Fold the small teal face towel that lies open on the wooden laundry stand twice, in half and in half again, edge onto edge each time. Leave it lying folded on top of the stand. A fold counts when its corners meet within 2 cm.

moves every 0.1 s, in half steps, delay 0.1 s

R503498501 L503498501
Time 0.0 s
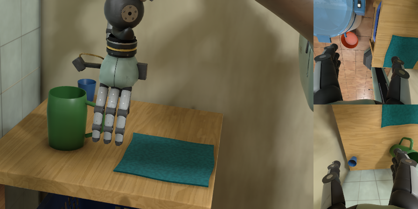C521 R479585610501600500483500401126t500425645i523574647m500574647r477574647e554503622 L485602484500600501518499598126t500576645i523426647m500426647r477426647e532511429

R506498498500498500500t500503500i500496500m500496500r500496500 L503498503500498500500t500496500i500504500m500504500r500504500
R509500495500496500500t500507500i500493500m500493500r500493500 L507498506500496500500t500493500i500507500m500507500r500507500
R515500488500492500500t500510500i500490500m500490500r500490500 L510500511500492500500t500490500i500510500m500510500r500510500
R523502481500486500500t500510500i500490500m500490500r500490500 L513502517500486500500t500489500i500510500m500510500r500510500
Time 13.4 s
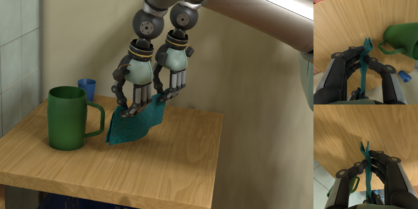C521 R511619579484598511581520445003t500498641i523514646m500519648r477515647e552509627 L487618544483598510419480555004t500503641i523489645m500482648r477486645e515522469

R502506499501500502500 L502506499
R502514499503500503500 L502516499503500501500
R505526496504500505500 L505528496504500505500
R510534492505500507500 L512534491505500509500
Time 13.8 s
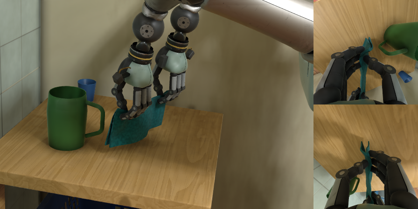C521 R511620579482598512581521445003t500498641i523514646m500519648r477515647e551510626 L488620544483598511419480555004t500503641i523489645m500482648r477486645e514523468

R524538485506500511500 L524538485506502511500
R534538477509500512500 L534536477509502512500
R543532471509500512500 L543532471509500512500
R548526467509500512500 L546526468508500510500
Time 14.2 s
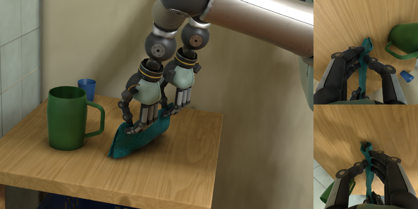C521 R516629575475595517579530447003t500498641i523514646m500519648r477515647e546514620 L493629541475595516421470554004t500503641i523489645m500481648r477486645e513528463

R550524467507500512500e471510428 L548524469508500510500
R550524467506500511500 L550524467508500510500
R548524469508502510500 L550524467507502512500e502516476
R546526468508502510500 L546524470507502512500e501518478
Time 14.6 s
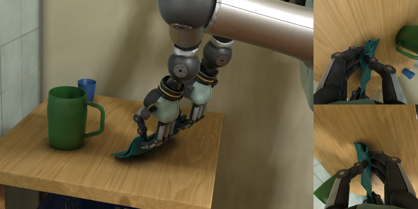C521 R526634569467592522576540448003t500498641i523514646m500519648r477515647e540516605 L503635534467592522424461552004t500503641i523489645m500481648r477486645e514532455

R545528471506500511500e485520390 L543528473506500511500e501528480
R538530475507500512500e495514382 L538532475508500510500e499534481
R531528480508500510500e499520400 L531528480508500510500
R526524484507500508500e499528423 L526524484505500509500
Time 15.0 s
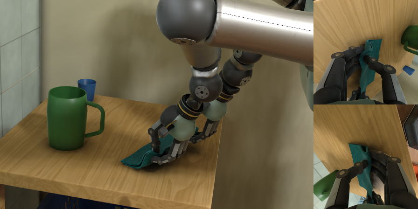C521 R535641563460587527572549451003t500498641i523514646m500519648r477515647e536520581 L511641528460588527428452550004t500503641i523489645m500481648r477486645e513537451

R518518491504500505500e500524453 L516516492502500506500
R509512497501500504500 L511510496501502504500
R506506500 L506504500
hold
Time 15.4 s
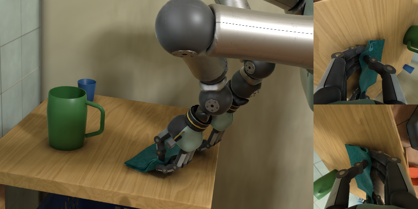C521 R537644561457585530570552452003t500498641i523514646m500519648r477515647e536525569 L514644526457585529430448549004t500503641i523489645m500481648r477486645e513542449

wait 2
Rt500482505i500501500m500496498r500501500 L501498502t500518505i500495502m500503499r500498502
Rt500475505i500505500m500500498r500504500 Lt500525505i500492502m500500499r500493502
Rt500469504i500508500m500504498r500508500 Lt500531504i500489501m500495498r500489501
Rt500480502i500511501m500510500r500510500 Lt500519501i500488500m500490499r500489500
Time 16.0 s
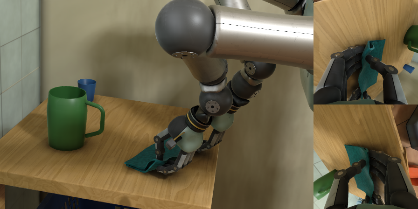C521 R538644561457585530570552452011t500487644i523516646m500516647r477516647e536526568 L514644526457585529430448549013t500513644i523485646m500483647r477484647e513542448

Rt500489500i500512500m500512500r500511500 Lt500511500i500488500m500488500r500489500
Rt500493499i500512500m500512500r500511500 Lt500507500i500488501m500488501r500490500
Rt500492499i500512500m500512500r500512500 Lt500508500i500488501m500488501r500489500
Rt500490500i500512500m500512500r500512500 Lt500510500i500488500m500488500r500489500
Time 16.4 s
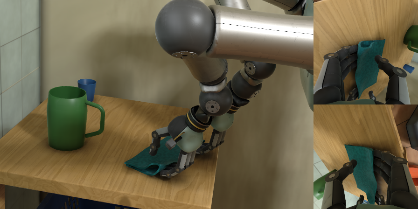C521 R538644561457585530570552452043t500468645i523529647m500528646r477528647e536526568 L514644526457585529430448549044t500532645i523471647m500471646r477471647e513542448

Rt500489500i500511500m500511500r500511500 Lt500510500i500489500m500489500r500489500
Rt500492500
Lm500496500
hold
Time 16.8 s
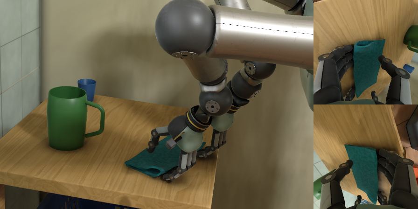C521 R538644561457585530570552452066t500458645i523541647m500541646r477541647e536526568 L514644526457585529430448549066t500542645i523459647m500458647r477459647e513542448

R503498501499500498500 L503500501499500498500
R504500500495500493500 L504500500495500493500
R504500500491500486500 L506500498491498486500
R504500500485500478500 L504500500485498478500
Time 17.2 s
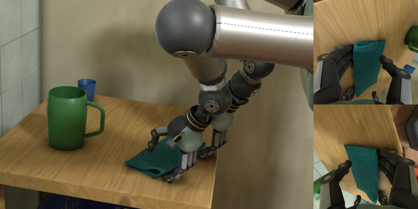C521 R538644560459586529571550451069t500456645i523543647m500542646r477542647e536525571 L514645526459587528429450550069t500544645i523457647m500457647r477458647e513541449

R504500500481500473500 L504500500481500473500
R504502499479500472500 L504500499479500472500
R507502495479500472500 L508500497479500472500
R511502494479500472500 L511500494479500473500
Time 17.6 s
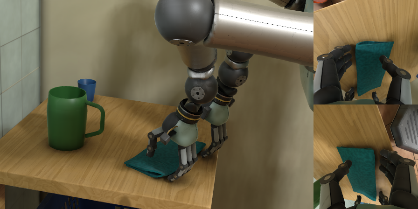C521 R539645560476595517579530446069t500456645i523543647m500542646r477542647e535523592 L515645525476596516421471554069t500544645i523457647m500457647r477457647e513537453

R514502493481500473500 L514502491482498475500
R519502489485500478500 L519502489485498478500
R523502483488500485500 L526502484489500483500
R531502480492500490500e500508504 L529502481492500490500
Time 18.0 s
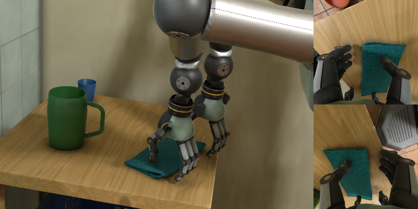C521 R542646558495600504582507444069t500456645i523543647m500542646r477542647e537525609 L518646523494600503417493556069t500544645i523457647m500457647r477457647e512536458

R533502479495500493500 L532502477496500495500
R535500479 L535500479
R533496479500500500500 L533496479e503494490
R527488481 L527488481
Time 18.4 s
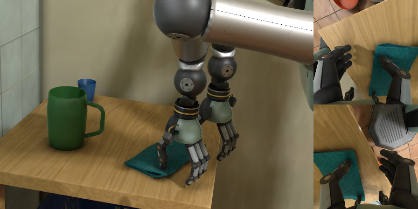C521 R549647553500600500583500443069t500456645i523543647m500542646r477542647e537526608 L525647519499600500417500556069t500544645i523457647m500457647r477457647e512537457

R514476491500494500500 L523476487500494500500
R492460503498482501500 L519460493502482499500
R475454513498472501500 L512454498504472499500
R466462517498466501500 L511462500503466497500
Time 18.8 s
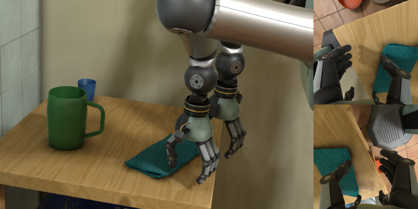C521 R551642551500600500586500449069t500456645i523543647m500542646r477542647e537523607 L530642516500600500414499551069t500544645i523457647m500457647r477457647e513533454

R461470516496464501500 L510472503506464498500
R461478516496466501500 L510480505506466498500
R461482515497466503500e518484525 L508482505504464499500
R460484513496464501500e517484517 L510484509504464499500
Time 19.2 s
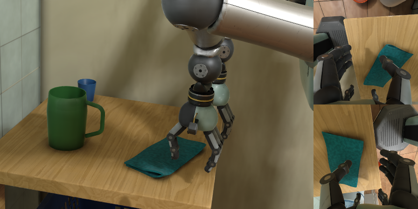C521 R543635555499600497596500472069t500456645i523543647m500542646r477542647e542517615 L532635516501600504404500528069t500544645i523457647m500457647r477457647e515531449

R459486511498464501500e512488515 L510486511506466500500
R459488509498464501500 L509490512506464500500
R460492506496464501500 L507492512504464500500
R460492506496466500500 L507492514504466500500e499496509
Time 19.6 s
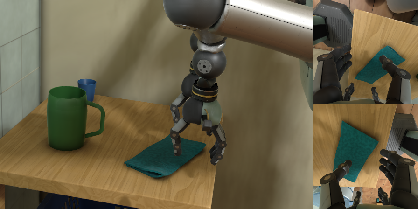C521 R534632557500600495600500499069t500456645i523543647m500542646r477542647e545514618 L533632518500600508400500500069t500544645i523457647m500457647r477457647e516530448

R462494506497464499500 L506494517505466502500e498494511
R463494503498464501500 L505496519505464502500
R462496501496464501500 L506496521505464502500
R461496499496464500500 L504496522505464502500
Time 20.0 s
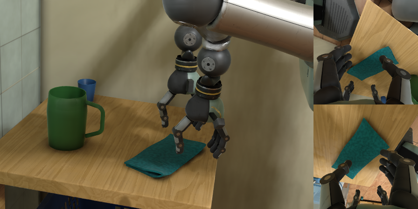C521 R525631558502600493597500526069t500456645i523543647m500542646r477542647e545514619 L534631522497599511403500474069t500544645i523457647m500457647r477457647e515530450

R465498498497466499500 L503498525505466502500
R466500495497466499500 L501500525505466502500
R467500493497464499500 L499500526505464502500
R470502494497464499500e487514483 L496502529505464502500
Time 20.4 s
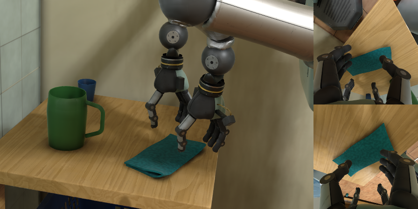C521 R516631557505599491587500550069t500456645i523543647m500542646r477542647e544514617 L534631527492599513414500450069t500544645i523457647m500457647r477457647e514530456

R474504493497464499500e486520484 L493504533503464503500
R475506490497466497500 L491506533504466505500
R482510487497466497500 L487510533504468505500
R492514484499470498500 L482514532503470503500e496510540
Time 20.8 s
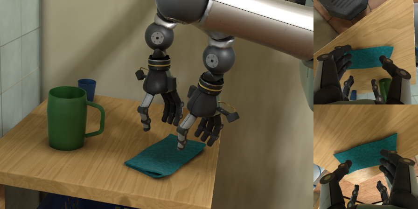C521 R510632556510599490570500571069t500456645i523543647m500542646r477542647e541517612 L532632534487598513430500428069t500544645i523457647m500457647r477457647e512531465

R502518482500478500500 L479518529503476503500e498510535
R510518486500488500500 L480516520501488502500
R514512491 L485512512
R509504495
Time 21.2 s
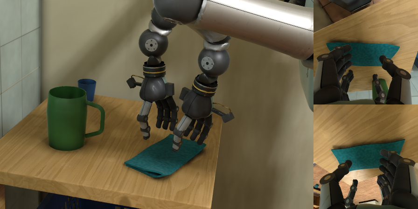C521 R509635553512599492558500582069t500456645i523543647m500542646r477542647e539519607 L529636539483598512443500418069t500544645i523457647m500457647r477457647e512533472

hold
L502500499
hold
R500506500498498501500 L501506502500498500500
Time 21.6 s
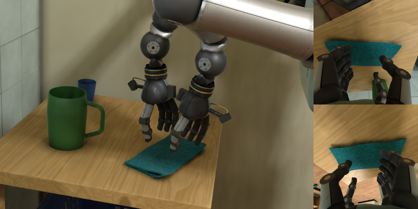C521 R510637552512599492557500582069t500456645i523543647m500542646r477542647e539519607 L527637540483598512443500418069t500544645i523457647m500457647r477457647e512534473

R498518501498496501500 L498518505501496502500
R494530502500494500500 L495530508501494502500
R494538502500494500500 L494534507500494500500
R497538499500496500500 L497536503500496500500
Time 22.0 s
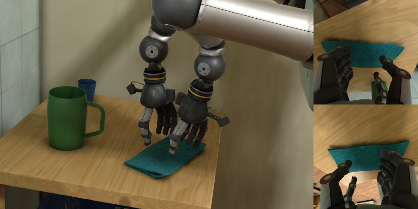C521 R510640552513599492554500584069t500456645i523543647m500542646r477542647e538522606 L526641542482598511446500416069t500544645i523457647m500457647r477457647e511537474

R500534500501498502500 L499534503
R502526499 L501524502
R504514499 L500512500
R502506499 L502506499
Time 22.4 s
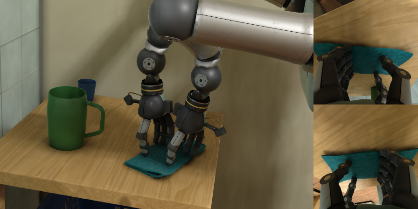C521 R509648552512599492553500585069t500456645i523543647m500542646r477542647e536527604 L525648542482598511447500415069t500544645i523457647m500457647r477457647e510542476

hold
Rm500501501 Li500499500
L501504497
R503502501
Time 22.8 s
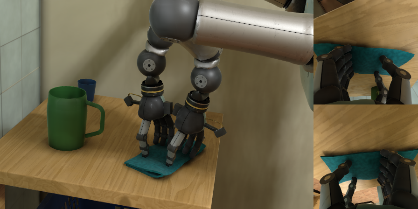C521 R509648552512599493553500585069t500456645i523543646m500543646r477543647e535527604 L525648542482598512447501415069t500544645i523457646m500457647r477457647e510543475

L502502499
Ri500500501 L502502499
Rm500501500
hold
Rt500504500i500496500m500497500r500497500 Lt500497500i500504501m500503500r500503500
Rt500507500i500493500m500493500r500493500 Lt500494500i500507501m500507500r500507500
Rt500511500i500489500m500490500r500490500 Lt500490500i500511501m500510500r500510500
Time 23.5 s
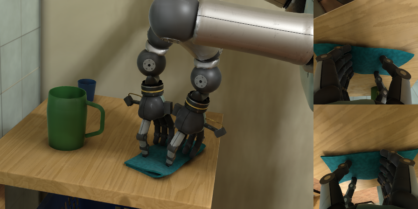C521 R509648552512599493553500585069t500456645i523543647m500542647r477542647e536527604 L525648542482598512447501415069t500544645i523457646m500457647r477457647e510543475

Rt500512500i500488500m500488500r500488500 Lt500488500i500512500m500512500r500511500
Rt500512500i500488500m500488500r500488500 Lt500488500i500512500m500512500r500512500
Rt500512500i500488500m500488500r500488500 Lt500488500i500512500m500512500r500512500
Rt500512500i500488500m500487500r500488500 Lt500488500i500512500m500512500r500512500
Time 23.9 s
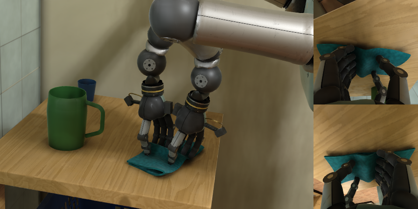C521 R509648552512599493553500585048t500466645i523534646m500532647r477530647e536527604 L525648543482598512448501415047t500533646i523465647m500468647r477469647e510543475

Rt500511500i500488501m500489500r500494500 L501504497t500493499i500512500m500506500r500506500
Rt500505500i500496501m500494500r500495500 Lt500493499i500511500m500506500r500506500
Rt500506499i500495500m500495499 Lt500493498i500502500m500503499r500504499
Rt500505498i500497499r500496499 Lt500484494i500505498m500509497r500509497
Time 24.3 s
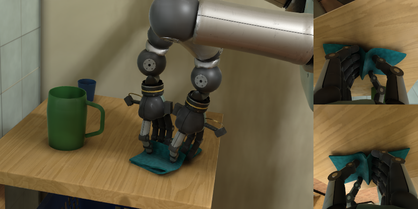C521 R509648552512599493553500585028t500476645i523522647m500522647r477521647e536527604 L525648543482598512448501415029t500524645i523476647m500478647r477479647e510543476

Rt500515495i500492498m500491497r500492497 Lt500475489i500510496m500513495r500513495
Rt500522491i500489497m500487496r500488496 Li500511497m500512496r500512496
R502502499 L501502497t500487495i500507499m500509498
Rt500512495 L501502497500500500500t500492497i500503500m500507499r500506499
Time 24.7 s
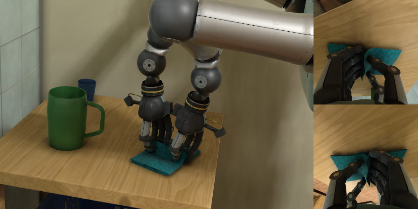C521 R509648552512599492553500585013t500486642i523516645m500516645r477514645e536527604 L525648542482598511448500415009t500510641i523484644m500484645r477487645e510543476

Rt500506498i500498500m500495499r500496499 Lt500495499i500500501m500506499r500504500
R502502499t500503500i500500501m500497500r500498500 Lt500498500i500499501m500504499r500502500
Rt500500501i500501501m500498500r500499500 Lt500500501i500498501m500503500r500501500
R502504499t500499501i500501501r500500501 Lt500501501i500497501
Rt500499501i500502501m500499500 L502504499t500502501m500502500r500500501
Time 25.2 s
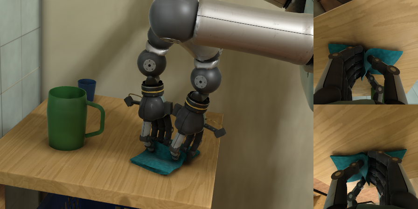C521 R509648552512599492553500585011t500486643i523514645m500515646r477514646e536527604 L525648542482598511448500415011t500513643i523484645m500484646r477487646e510543476

Rt500498501 Lt500502501i500497502
Lt500502501i500496502
Rt500498501 Lm500501500
Rt500498501r500501500
Lt500501501
Rt500498501i500503502m500500501 Lt500483495
Lt500483494
hold
R503504501 Lr500501500
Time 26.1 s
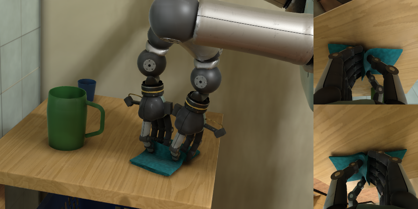C521 R509648552512599492553500585013t500484644i523514645m500515646r477515646e536527604 L525648542482598511448500415009t500510643i523484645m500483646r477486647e510543475

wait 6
Rt500518494
hold
hold
hold
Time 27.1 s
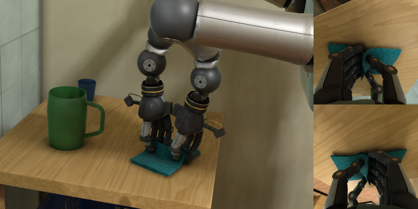C521 R509648552512599492553501585009t500490643i523515646m500516647r477516646e536527604 L525648542482598511447500415009t500508643i523483645m500482647r477485647e510543475

hold
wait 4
R503486503e502500510 L503486501
R503464503e506496521 L503462501
R503432503 L503432501
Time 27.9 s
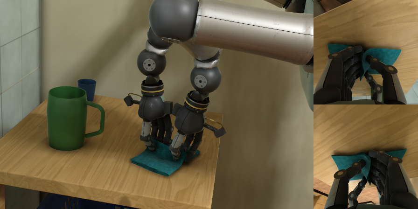C521 R509647552512599492552500585008t500492643i523517647m500518647r477517647e536527605 L525647542482598512447500415009t500507643i523481646m500481647r477484647e510542475

R503404501 L502406499r500503499
R497396499498504501500 L498398494496502501500e518412485
R490406497496510501500 L490408489494508502500e525406487
R482432496492518503500 L475432484493516505500e522432479
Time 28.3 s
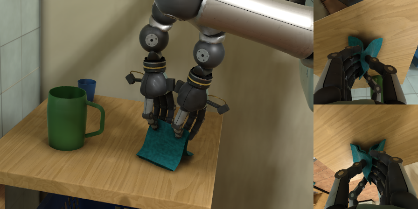C521 R509629552512599491554501584008t500494642i523519647m500519648r477518647e540518610 L525629542482598511447500415009t500506642i523480647m500479648r477483648e513528473

R472458493489528506500 L462458478489522506500e514462474
R467482491489532506500 L457482475488526507500e507482478
R467492491489534506500 L456490474488528507500
R469496490488534509500 L456496474488528509500
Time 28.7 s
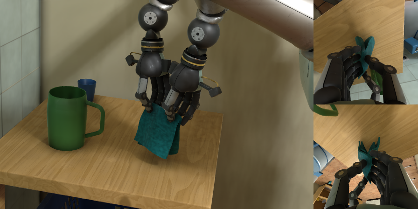C521 R503619550506598483568508573007t500494642i523519647m500519648r477518647e543515615 L517619538479597508435492425008t500505642i523480647m500479648r477483648e516518468

R471498490489534510500 L456498474491528510500
R471500490492534512500 L456500474491528510500
R472504489493534511500 L455502472492530512500
R472504487492534512500 L454504472492530512500
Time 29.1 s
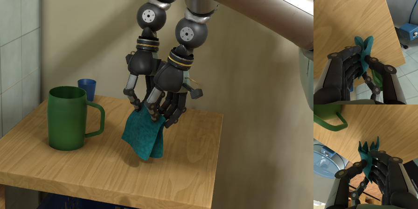C521 R496619548494597476583518553007t500495642i523519647m500519648r477518647e543518620 L507618533474596506421482441008t500505642i523480647m500479648r477483648e517517463

R472504487492532512500 L455504476492528512500
R474504488494532513500 L455504476492528514500
R474504486494534513500 L455504476494528513500
R475504484496534512500 L454504474494528513500
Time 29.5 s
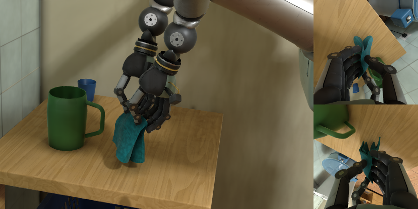C521 R489620545480594474591528530007t500495642i523519647m500519648r477519647e543522621 L496619527467594506412472461008t500505642i523480647m500479648r477482648e518518457

R475504486496532512500 L455506476496526512500
R481502488498524511500e491504482 L464504483497520510500
R488502492498518507500 L477502489497514510500
R495500498500510504500 L489500493498508505500
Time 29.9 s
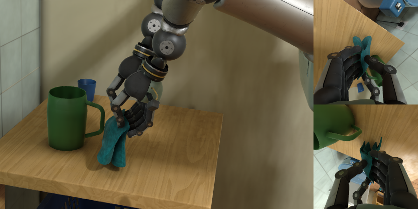C521 R483621542466591477593536508006t500495642i523519647m500519648r477519648e541524618 L487620523461592510409464478008t500504641i523480647m500479648r477483648e518520450

hold
hold
L502500499501500502500
hold
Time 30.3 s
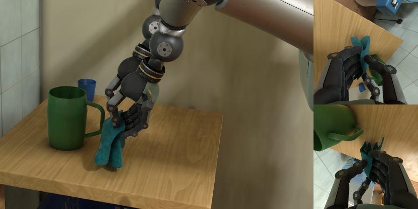C521 R482621541464591479592538504006t500495642i523519647m500519648r477519647e540524617 L485621522460591511409462482008t500504641i523480647m500479648r477483648e519520449

hold
hold
hold
hold
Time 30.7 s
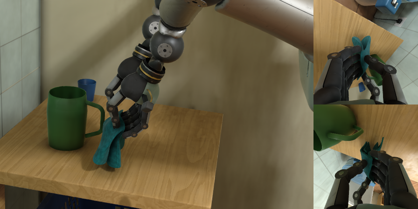C521 R482621541464591479592538504006t500495642i523519647m500519648r477519647e540524617 L485621522459591511410461482008t500504641i523480647m500479648r477483648e519520449

hold
hold
hold
hold
